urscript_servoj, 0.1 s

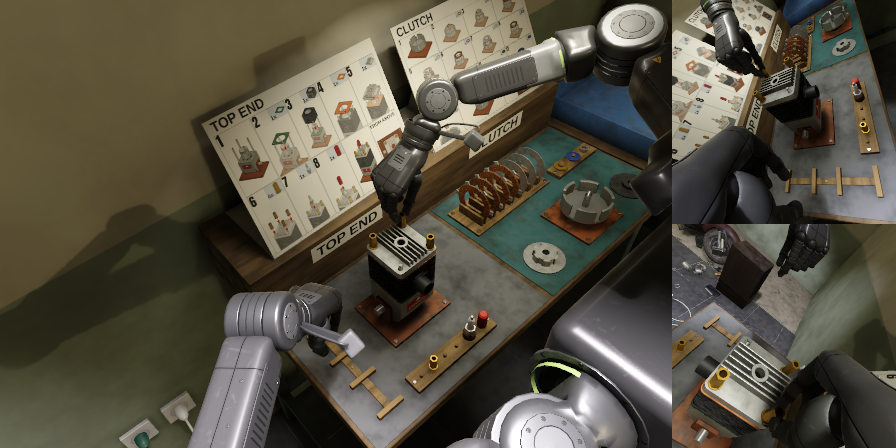R joints 106 29 -113 89 133 -49 -50, 463 -34 1084, 0 -1 -100, -3 100 -1, 0, tips 15 36 124, 16 59 125, 6 44 65, -9 41 57, -21 41 53. L joints 103 81 -101 129 102 -54 -16, 339 237 1091, 0 0 -100, -50 87 0, 13, tips 15 -27 124, 15 -67 126, 7 -43 74, -10 -40 66, -21 -39 60. Torso joints 393. Base. Camera -42 435 1787, 58 -37 -72, -62 -78 -10
servoj([1.8523, 0.5109, -1.9671, 1.5523, 2.3140, -0.8568, -0.8716]) # right
rq_move(255) # right
set_thumb([0.015, 0.036, 0.124]) # right
set_index([0.016, 0.059, 0.125]) # right
set_middle([0.006, 0.044, 0.065]) # right
set_ring([-0.009, 0.041, 0.057]) # right
set_little([-0.021, 0.041, 0.053]) # right
servoj([1.7902, 1.4143, -1.7584, 2.2429, 1.7847, -0.9461, -0.2764]) # left
rq_move(222) # left
set_thumb([0.015, -0.027, 0.124]) # left
set_index([0.015, -0.067, 0.126]) # left
set_middle([0.007, -0.043, 0.074]) # left
set_ring([-0.010, -0.040, 0.066]) # left
set_little([-0.021, -0.039, 0.060]) # left
set_torso([0.393])
set_base([0.000, 0.000, 0.0000])

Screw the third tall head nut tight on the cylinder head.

servoj([2.0869, 0.4779, -2.2573, 1.7637, 2.1583, -0.4689, -0.2689]) # right
set_thumb([0.017, 0.053, 0.118]) # right
set_index([0.019, 0.043, 0.119]) # right
set_middle([0.006, 0.044, 0.063]) # right
set_ring([-0.010, 0.041, 0.057]) # right
set_little([-0.021, 0.041, 0.051]) # right
servoj([1.7917, 1.4140, -1.7573, 2.2424, 1.7864, -0.9482, -0.2766]) # left
set_thumb([0.015, -0.028, 0.124]) # left
set_index([0.015, -0.066, 0.126]) # left
set_middle([0.007, -0.043, 0.075]) # left
set_base([0.000, 0.000, -0.0002])
